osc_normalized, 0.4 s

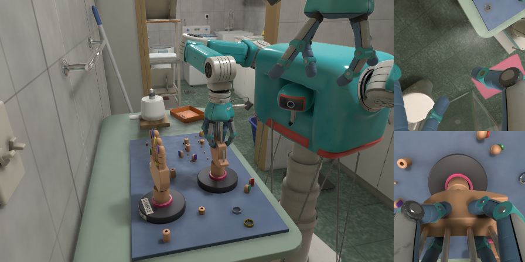R 406 41 154, 2 1 -100, 84 54 2, 31, tips 0 -21 122, 22 0 122, 0 23 123, -24 0 122. L 431 407 432, 0 0 -100, 0 -100 0, 41, tips 0 28 123, 94 0 111, 0 -27 123, -94 0 111. Base. Camera 767 699 526, -37 -83 -41, -91 41 -1

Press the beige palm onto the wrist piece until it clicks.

[-0.002, 0.001, -0.038, 0.000, 0.000, 0.000, 0.74, 0.000, 0.006, -0.006, 0.000, 0.000, 0.000, 0.000, 0.000, 0.000, -0.005, -0.019, 0.005, -0.002, 0.000, 0.001, 0.000, 0.000, 0.000, 0.34, 0.000, 0.000, 0.000, 0.000, 0.000, 0.000, 0.000, 0.000, 0.000, 0.000, 0.000, 0.000, 0.000, 0.000, 0.000]
